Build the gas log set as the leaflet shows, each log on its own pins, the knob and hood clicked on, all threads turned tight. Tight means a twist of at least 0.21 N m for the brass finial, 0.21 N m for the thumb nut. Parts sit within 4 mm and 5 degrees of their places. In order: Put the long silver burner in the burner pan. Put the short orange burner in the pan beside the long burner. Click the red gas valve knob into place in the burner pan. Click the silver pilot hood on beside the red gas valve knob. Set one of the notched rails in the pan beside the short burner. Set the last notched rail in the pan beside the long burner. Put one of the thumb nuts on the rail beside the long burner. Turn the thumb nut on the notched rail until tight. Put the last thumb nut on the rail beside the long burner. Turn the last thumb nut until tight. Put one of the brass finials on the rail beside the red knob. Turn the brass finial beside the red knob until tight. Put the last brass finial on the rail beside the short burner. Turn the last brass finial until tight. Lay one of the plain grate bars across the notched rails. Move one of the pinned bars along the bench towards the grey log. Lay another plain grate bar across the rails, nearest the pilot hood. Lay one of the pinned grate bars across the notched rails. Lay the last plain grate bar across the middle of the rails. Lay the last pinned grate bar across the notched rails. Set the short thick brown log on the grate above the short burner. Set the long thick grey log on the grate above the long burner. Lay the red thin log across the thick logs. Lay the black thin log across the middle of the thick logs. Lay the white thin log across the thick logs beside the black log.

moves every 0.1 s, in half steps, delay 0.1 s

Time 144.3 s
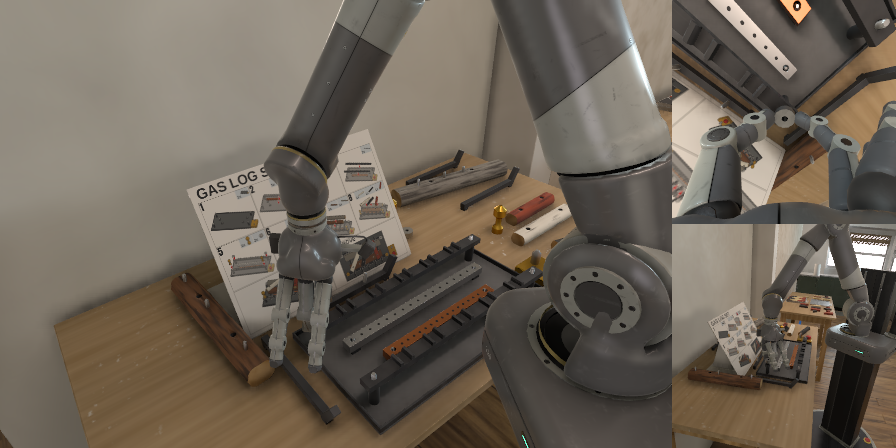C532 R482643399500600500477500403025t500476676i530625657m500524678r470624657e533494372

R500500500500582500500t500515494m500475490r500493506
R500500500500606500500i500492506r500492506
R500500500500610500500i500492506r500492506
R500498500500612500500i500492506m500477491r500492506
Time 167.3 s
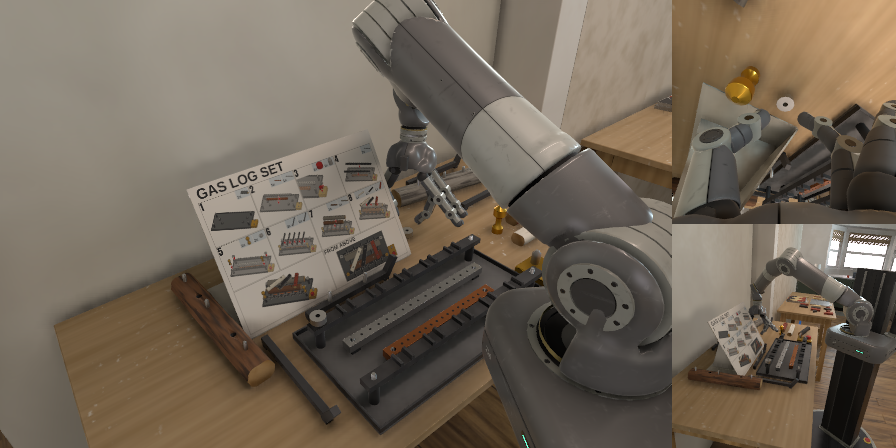C532 R534651486493598484591500458037t500469676i530623658m500529678r470625657e517536413

R504530498
R500526500
R500520500
R500514500
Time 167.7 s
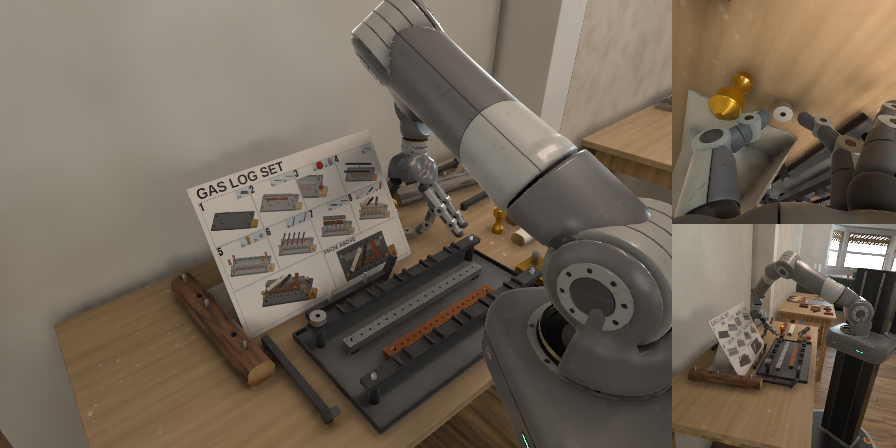C532 R534657486493598484591499458037t500469676i530623658m500529678r470625657e517539415

R499508498t500504500m500495500
R497504499t500505500
Rm500495500
R498500501t500505500m500494500
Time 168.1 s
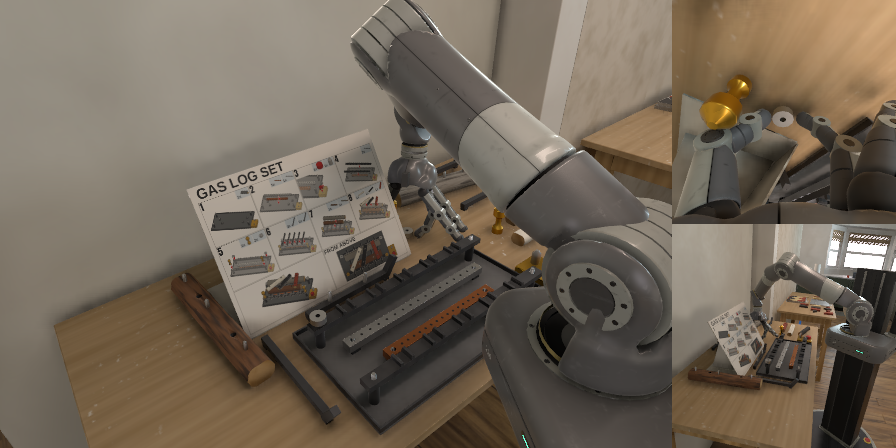C532 R534660486493598484591499459030t500472676i530623658m500525678r470625657e517540415

Rt500505500m500495500
Rt500505500m500498500
Rt500502499i500501499m500495498
Rt500507497i500498502m500487495r500497503
Rt500511496i500494505m500479492r500493506
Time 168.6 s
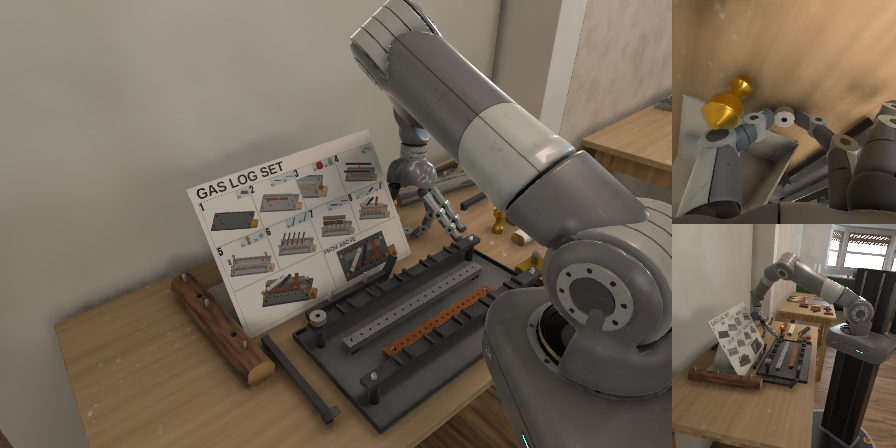C532 R534660486493598484591499459024t500475676i530623659m500523678r470625657e517540415

R503496501502498499500t500513495i500491507m500479492r500491508
R507480501503490501500t500513495i500491507r500492506
R512466504503480503500i500494505r500492506
R526462506507462506500i500497502r500493505
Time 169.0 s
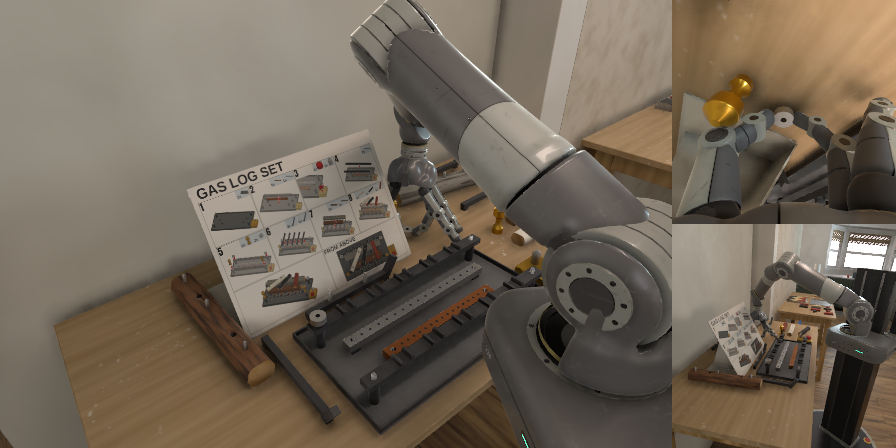C532 R534658486493599484592500462022t500476675i530612668m500521678r470616664e517539415

R540466507508442510500r500497502
R552472506511424511500i500498501
R556480505515408511500i500497502
R555484501515402509500
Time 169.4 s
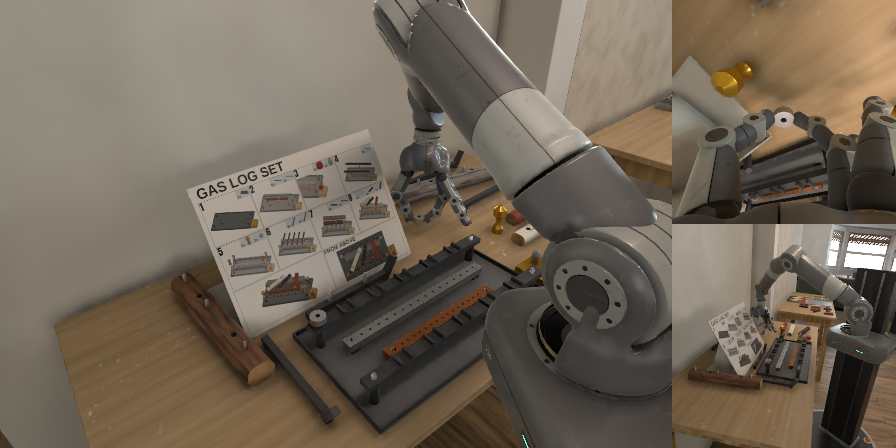C532 R543651488493599488600507504022t500476675i530608670m500521678r470606672e526530415

R552484496515400509500i500497502
R548484491516398506500e569452489
R545482488517398504500i500499500
R536482483514398503500
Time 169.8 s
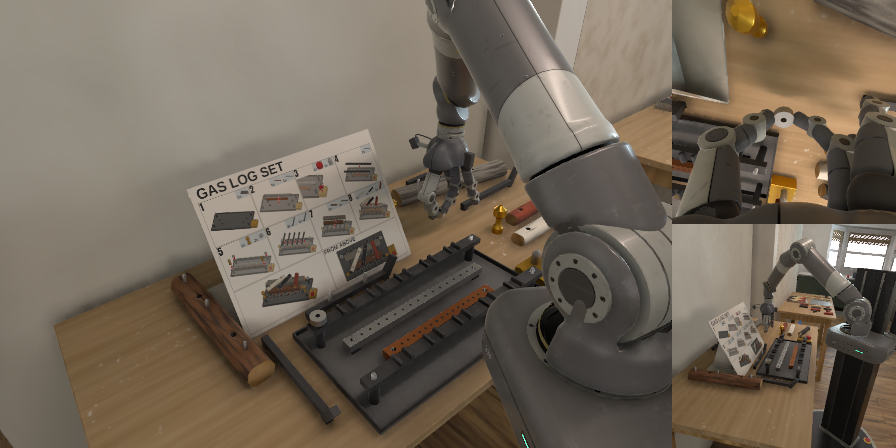C532 R555647487493600496559507580022t500476675i530605672m500521678r470605672e544517412

R531484476513398501500i500499500
R527484471515398500500i500496502
R524482469514398498500
R519482462514398496500i500495502
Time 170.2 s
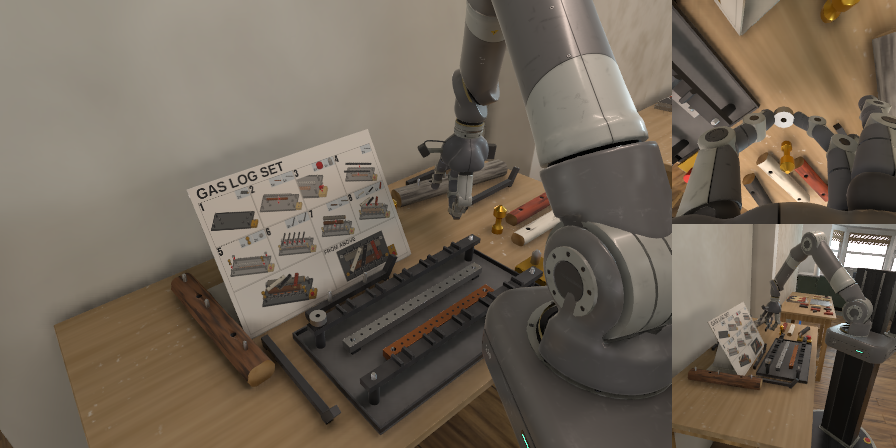C532 R562643482493600502484497599022t500476675i530602673m500521678r470605672e556508406

R513484458515398494500
R509486453514398492500i500496502
R505486448513400490500i500496502
R501490445512402488500
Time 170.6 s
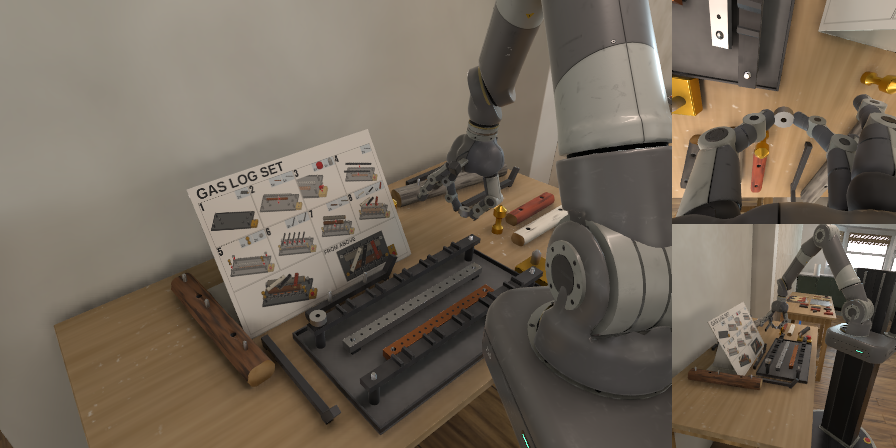C532 R565640472494599509418490556022t500476675i530598675m500521678r470605672e565500395

R496494443512406488500
R494500448511420489500
R493502457509436490500e504484468
R494504470506456493500e498490479
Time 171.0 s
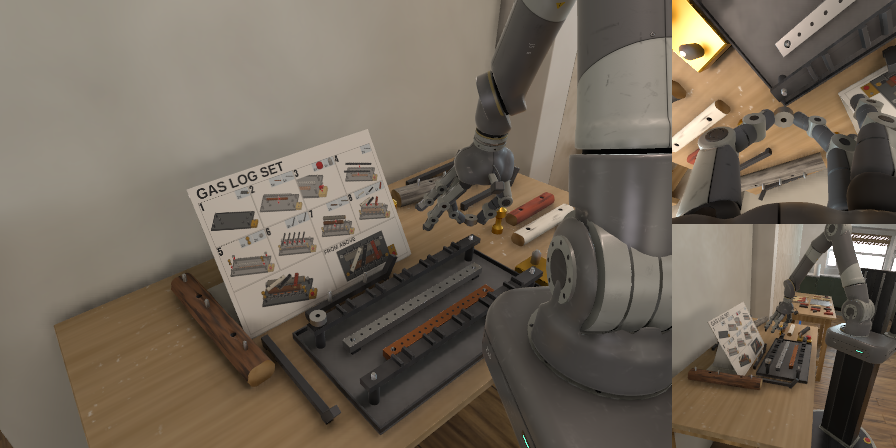C532 R564639460495599515400496492022t500476675i530595676m500521678r470605672e569494386

R494504481502472495500
R499502492
R499500498500498500500
R500500500
